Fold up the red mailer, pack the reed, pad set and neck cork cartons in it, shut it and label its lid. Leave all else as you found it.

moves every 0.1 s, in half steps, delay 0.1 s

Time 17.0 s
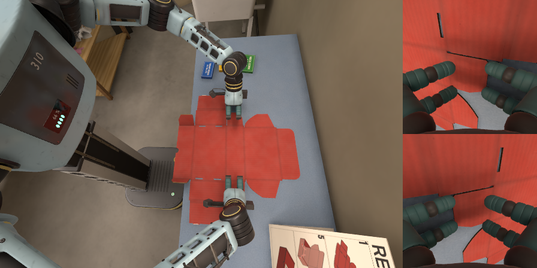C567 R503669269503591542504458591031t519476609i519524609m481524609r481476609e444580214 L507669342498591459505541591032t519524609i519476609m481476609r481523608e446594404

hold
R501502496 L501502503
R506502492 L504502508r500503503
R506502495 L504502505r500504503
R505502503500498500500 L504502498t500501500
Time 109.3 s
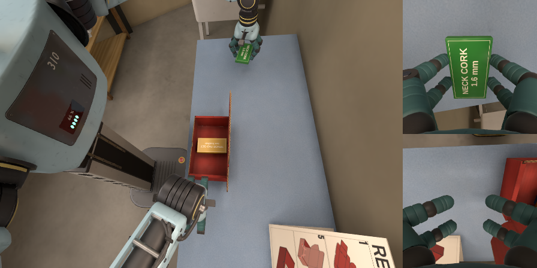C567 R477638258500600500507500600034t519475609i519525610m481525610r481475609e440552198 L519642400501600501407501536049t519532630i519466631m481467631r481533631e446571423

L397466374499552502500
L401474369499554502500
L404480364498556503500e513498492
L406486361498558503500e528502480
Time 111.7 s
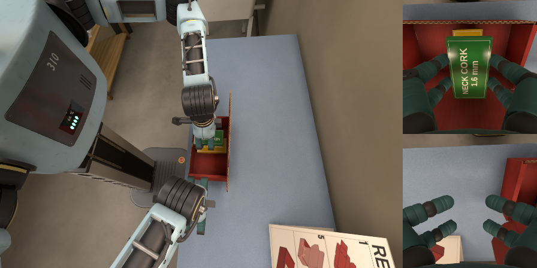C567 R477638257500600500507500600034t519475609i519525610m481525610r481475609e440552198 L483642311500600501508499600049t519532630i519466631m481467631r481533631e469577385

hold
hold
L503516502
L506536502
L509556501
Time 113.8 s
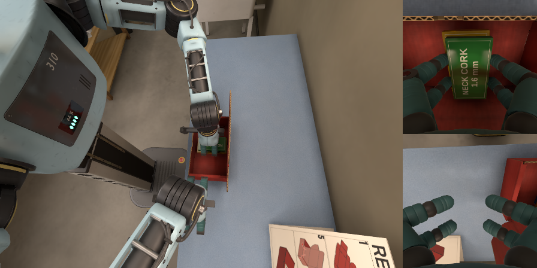C567 R477638257500600500507500600034t519475609i519525610m481525610r481475609e440552198 L485659311500600501508499600050t519532630i519466631m481467631r481533631e468585383

Lt500509500i500492500m500492500r500508500
L496500502t500509500i500491500m500491500r500508500
Lt500506500i500491500m500491500r500506500
Lt500502500i500496500m500497500r500502500
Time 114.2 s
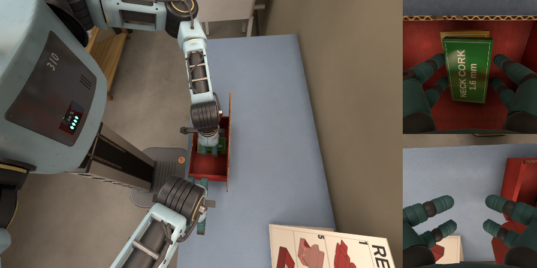C567 R477638257500600500507500600034t519475609i519525610m481525610r481475609e440552198 L485660311500600501508499600065t519540631i519460631m481460631r481540631e467586383

Li500500501
L499498502i500502500m500502500
L499480502
L499448502
L498418503i500501500
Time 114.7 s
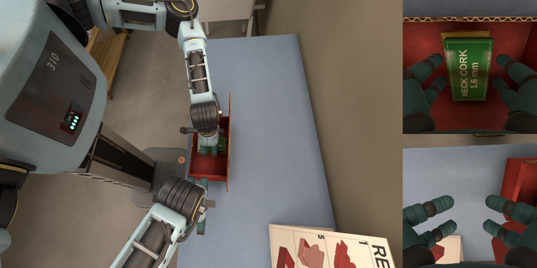C567 R477638257500600500507500600034t519475609i519525610m481525610r481475609e440552198 L485660311500600501508499600070t519542631i519457631m481457631r481542631e468585383

L498400506e510452517
L493406532
L489426570
L483450610
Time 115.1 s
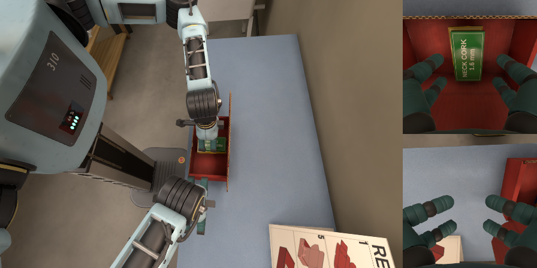C567 R477638257500600500507500600034t519475609i519525610m481525610r481475609e440552198 L485645312501600501508499600068t519542631i519458631m481458631r481542631e469579386

L479470636
L477484651
L477490654
L480494629
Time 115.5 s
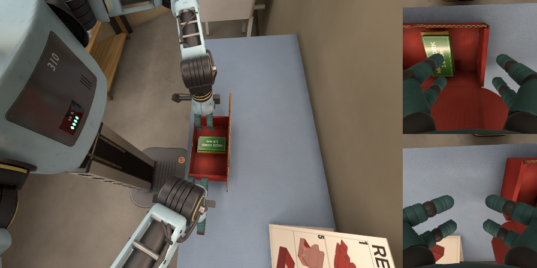C567 R477638257500600500507500600034t519475609i519525610m481525610r481475609e440552197 L482639331501600500508499600068t519542631i519458631m481458631r481542631e462575405

L485496582
hold
hold
hold
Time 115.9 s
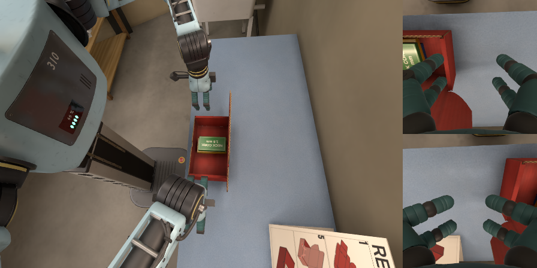C567 R477637258500600500507500600034t519475609i519525610m481525610r481475609e440552198 L480638348501600500508500600068t519542631i519458631m481458631r481542631e452573418

hold
hold
Lt500503501i500496501m500497501r500504501
Lt500511502i500489502m500489502r500511502
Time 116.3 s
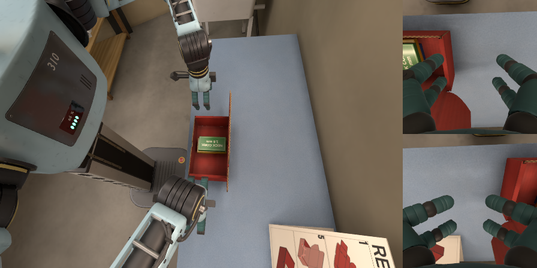C567 R477638258500600500507500600034t519475609i519525610m481525610r481475609e440552198 L480638348500600501508499600068t519543631i519458631m481458631r481542631e452573418

Lt500516501i500481501m500481501r500519501
Lt500520500i500480500m500479500r500520500
Lt500514499i500485499m500485499r500515499
hold
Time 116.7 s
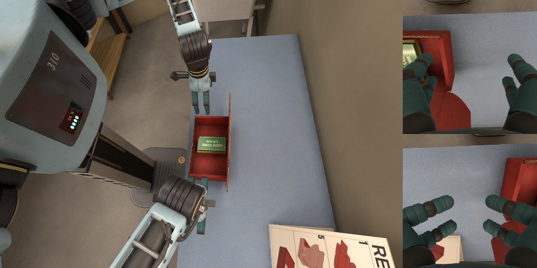C567 R477638258500600500507500600034t519475609i519525610m481525610r481475609e440552198 L480638348500600501508499600106t519562632i519439632m481439632r481561632e452573418

Lt500502499i500497499r500503499
hold
B499500500
B490502499
B476505497
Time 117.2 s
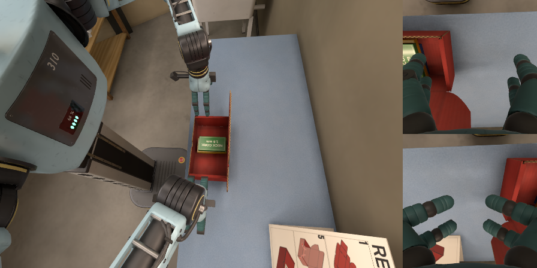C567 R477638258500600500507500600034t519475609i519525610m481525610r481475609e440552198 L480638348500600501508499600112t519566631i519434631m481434631r481566631e452573418

B461507495
B455508494
B458508495
B470506496
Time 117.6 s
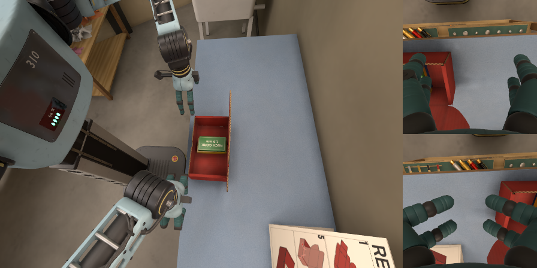C567 R459637260501600500509500600034t519475609i519525610m481525610r481475609e425552200 L464637350501600501510499600112t519566631i519434631m481434631r481566631e439572421

B486503498
hold
hold
hold
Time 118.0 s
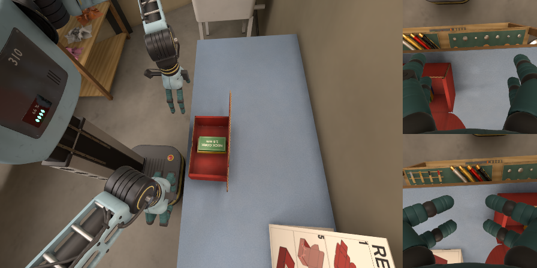C567 R455638261500600500509500600034t519475609i519525610m481525610r481475609e417552202 L460638352500600501510499599112t519566631i519434631m481434631r481566631e432573422

hold
hold
hold
hold
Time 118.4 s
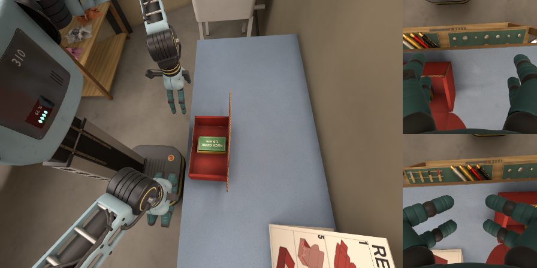C567 R454637261501600500509500600034t519475609i519525610m481525610r481475609e417552202 L459638351501600501510499599112t519566631i519434631m481434631r481566631e433573422

hold
hold
hold
hold
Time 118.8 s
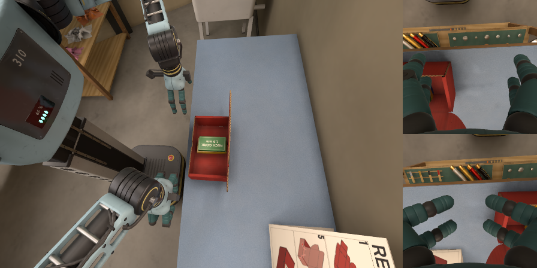C567 R455638261500600500509500600034t519475609i519525610m481525610r481475609e417552202 L460638351500600501510499599112t519566631i519434631m481434631r481566631e433573422

hold
Re496530492
Re490554486
Re485574483
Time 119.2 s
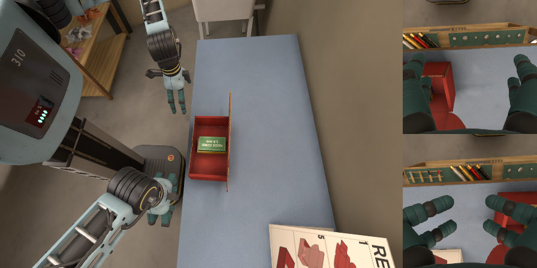C567 R455637261501600500509500600034t519475609i519525610m481525610r481475609e417553202 L460638351500600501510499599112t519566631i519434631m481434631r481566631e433573422

Re481580485 Le500504500
Re482580490
Re481574492
Re482572498
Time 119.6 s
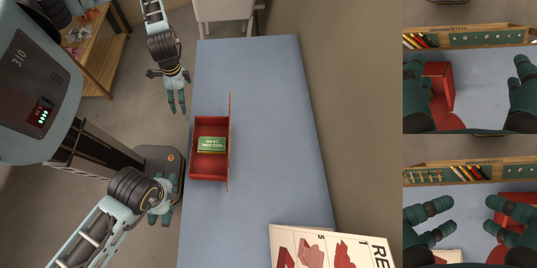C567 R455637261500600500509500600034t519475609i519525610m481525610r481475609e414565199 L460638351500600501510499599112t519566631i519434631m481434631r481566631e433573422

Re482574502
Re481576506
Re482578512
Re484568513
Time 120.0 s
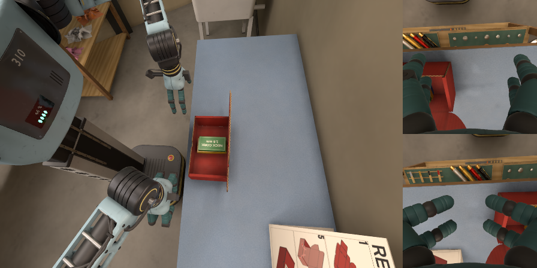C567 R455637261500600500509500600034t519475609i519525610m481525610r481475609e411577199 L460638351500600501510499599112t519566631i519434631m481434631r481566631e433573422

hold
hold
hold
hold
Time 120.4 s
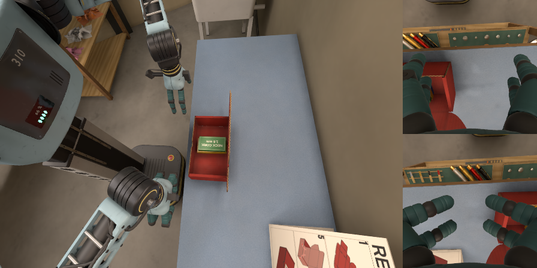C567 R455638261500600500509500600034t519475609i519525610m481525610r481475609e408585200 L460638351500600501510499599112t519566631i519434631m481434631r481566631e433573422

R513490502507476490500t500501500i500499499m500499499r500501500 L514474480500522500500t500498500i500502500m500502500r500498500
R529482500514450483500t500502499i500498499m500498499r500503499 L529450462500546500500t500488500i500512500m500512500r500488500
R540476501520430477500t500504498i500495497m500495497r500506497 L543428444500564500500t500488500
R544474499523424474500t500501500i500500499m500500499r500501500 L546422440500570500500t500489500i500511500m500511500r500489500
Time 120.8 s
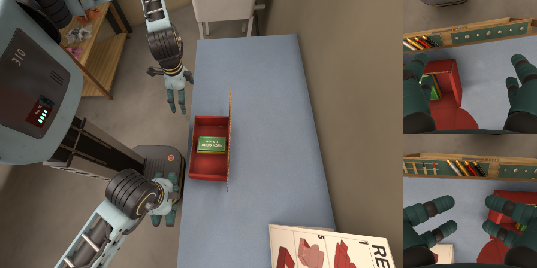C567 R458636262505600504494496600032t519476609i519524609m481524609r481476609e408585199 L462633348500600501524499597103t519559631i519440632m481440632r481560632e435572420

R544474499524422473500m500501500 L546420437500572500500t500489500i500510500m500510500r500489500
R546474500522422471500t500498501i500502501r500497501 L547420438500572500500t500488496i500511499m500511499r500489499e546462437
R546474500522422471500 L546418440501572498500t500489492i500511495m500511496r500489495
R548472501522422471500 L546418440499572497500t500485485i500511490m500511491r500489489
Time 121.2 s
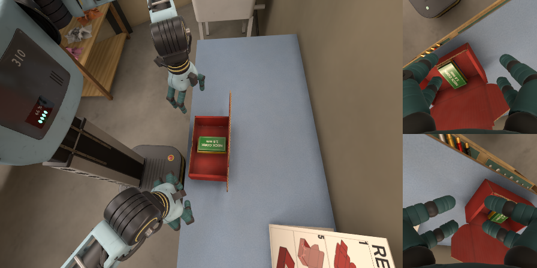C567 R464633262513597519456488589031t519477609i519524608m481523608r481477609e404582196 L469622339500600501556499583080t519547631i519451631m481450631r481549631e442568410

R548474501524422473500 L546420440498572499500t500485484i500517482m500516483r500483482
R550474501524422473500 L546422440498572499500t500487487i500515484m500515484r500486484
R552474502524422473500 L553428440500572500500t500491491i500512487m500512486r500489487
R558474503522422471500 L560438437501572498500t500497497i500508492m500508491r500492492
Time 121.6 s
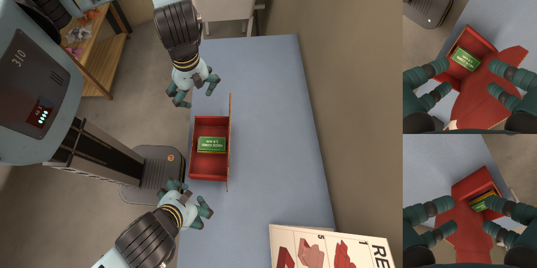C567 R473628262514592538421488560032t519476609i519524609m481524609r481476609e403581196 L477609329500600501584499554044t519529614i519468617m481467618r481532617e448561399

R571478510521426473500 L572460440499570497500t500498498i500502497m500503496r500497497
R585484514520434475500 L580482443499566497500t500499499i500502498m500502498r500497498
R599496522515452481500 L589504447498560499500i500502499m500502499r500498499
R603504527 L588516453498552499500t500495497i500508496m500508496r500491496
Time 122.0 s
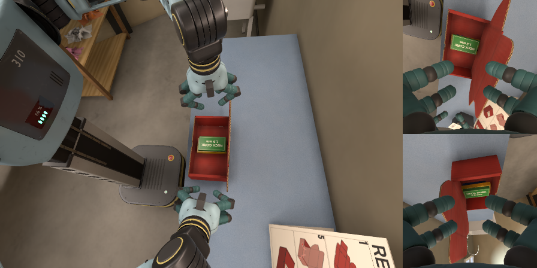C567 R486624263507583555401497517032t519476609i519524609m481524609r481476609e410584201 L490601317500600501599500512034t519525610i519475610m481474610r481525610e452558385

R573508524 L565518469499536497500t500498499i500503499m500503499r500498499
R540506515 Lt500501500i500499500m500500499r500501500
Lt500502501i500497501m500497501
R498498503
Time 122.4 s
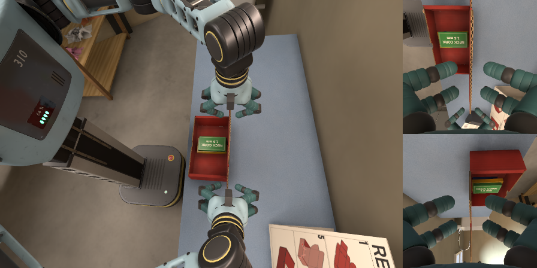C567 R498626266504582558400499509032t519476609i519524609m481524609r481476609e422586211 L501604312500600500600500492029t519523608i519478609m481478608r481522609e453558372

R496498502498500499500
hold
hold
hold
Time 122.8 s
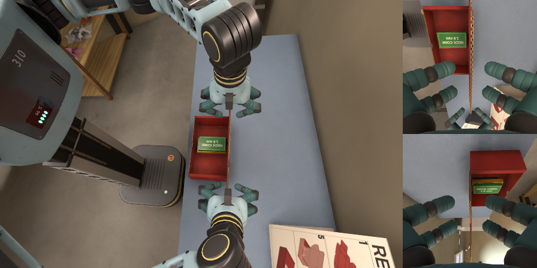C567 R498626266505582557400500509032t519476609i519524609m481524609r481476609e422586211 L501604312501600500600499492031t519524609i519476609m481476609r481524609e453558372

hold
R495496504
L495498504
hold
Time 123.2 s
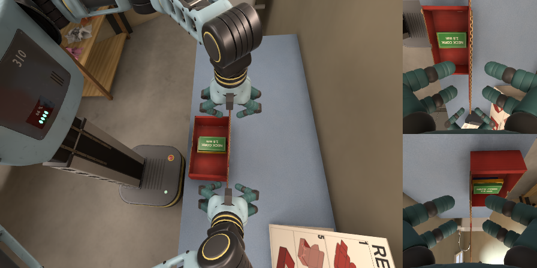C567 R498626266505582557400500509032t519476609i519524609m481524609r481476609e422586211 L501604312501600500600499492031t519524609i519476609m481476609r481524609e453558372

hold
hold
R499512512t500505500i500495500m500495500r500505500 L499514502t500495500i500505500m500505500r500495500
R501528523e508506513 L501528503e501508498
R500540532t500505500i500495500 L501540503t500495500i500505500m500505500r500495500
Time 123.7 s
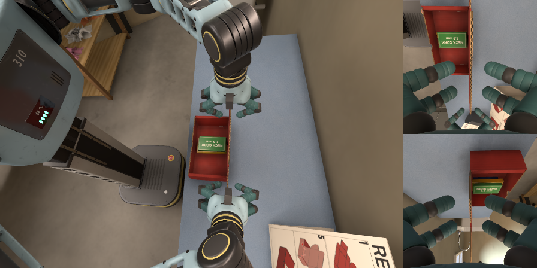C567 R498625266505582557400500509032t519476609i519524609m481524609r481476609e422587211 L501604312501600500600499493031t519524609i519476609m481476609r481524609e453558372

R502544536500502500500t500505500i500495500m500495500r500505500 L501544506t500495500i500505500m500505500r500495500
R500544536t500505500i500495500m500495500r500505500 L501546503t500495500i500505500m500505500r500495500
R502542533t500505500i500495500r500505500 L501544503t500495500i500505500m500505500r500495500
R499530523t500505500i500495500m500495500r500505500 L499530502498498499500t500495500i500505500m500505500r500495500
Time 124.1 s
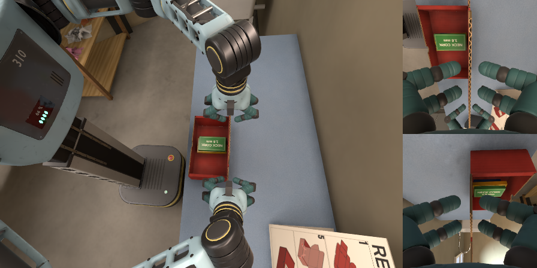C567 R498633272505582557400499509018t519483609i519517609m481517609r481482609e423589214 L501611312501600500600499493017t519516609i519483609m481483609r481517609e453561373

R498516513t500505500i500495500m500495500r500505500 Lt500495500i500505500m500505500r500495500
Rt500505500i500495500r500505500 Lt500495500i500505500m500505500r500495500
Rt500505500i500495500m500495500r500505500 L496500502500500500500t500495500i500505500m500505500r500495500
Rt500505500i500495500m500495500r500505500 Lt500495500i500505500m500505500r500495500
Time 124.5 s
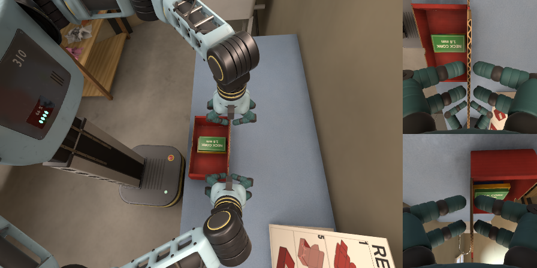C567 R499637274505582557400500510006t519489609i519512609m481512609r481488609e424590215 L501615312501600500600499493005t519510609i519489609m481488609r481512609e453563373

Rt500505500i500495500r500505500 L496500502501500496500t500495500i500505500m500505500r500495500
Rt500501500i500500499m500501500r500505500 L496500502499500477500t500501500i500500499m500499500r500495500
Rt500502498i500496497m500497498r500503498 L493500503497500454500t500496496i500507494m500507494r500494495
Rt500507493i500489490m500489491r500509492 L488502504496500439500t500491492i500513488m500514488r500488489
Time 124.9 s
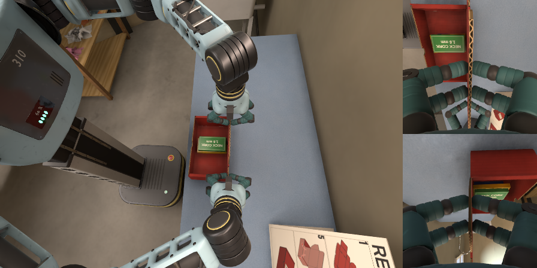C567 R499637274505582557400500510000t519493610i519509610m481509609r481493609e424590215 L501615312504600500600496493000t519507610i519492610m481492610r481507610e453563374

Rt500511490i500483485m500482485r500514486 L485502504496500432500t500488489i500518483m500518483r500484483e493490568
Rt500512489i500482483m500482483r500515485 L481502504495500429500i500517485m500517485
Rt500511491i500483485m500483485r500514486 L481504504495500429500m500516486
L481506504494502428500i500516486
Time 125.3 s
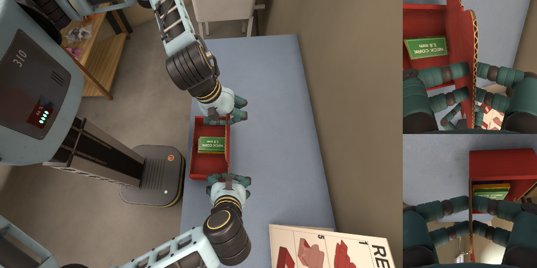C567 R499637275505582557400500510000t519494608i519507608m481507608r481495607e424591215 L501615313539592498592461494000t519506608i519493607m481493607r481506608e452562385

L482508502494502428500
Rm500484485r500514487 L482512502495502426500
L483514503495500426500
L484516501495500426500
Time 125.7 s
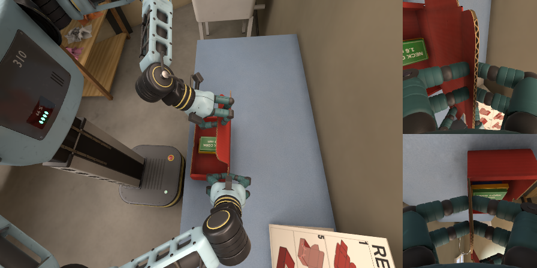C567 R499637275505582557400500510000t519494608i519507608m481507608r481495607e424591215 L498616313572569495569428495000t519506608i519493607m481493607r481506608e451563390

L486516503495500426500
L489518502495500426500
L491518503495500426500
L493520503496500425500
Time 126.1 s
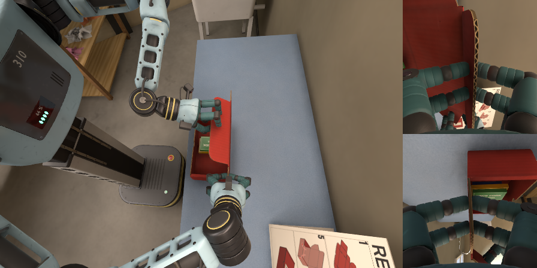C567 R499637274505582557400500510000t519494608i519507608m481507608r481495607e424591215 L497618313593536493536407497000t519506608i519493607m481493607r481506608e452569387

L493520503496498425500
L494520501496498425500e484584453
L496520502495498429500i500516487m500515488r500484484e476594461
L495514504497500447500e477574477
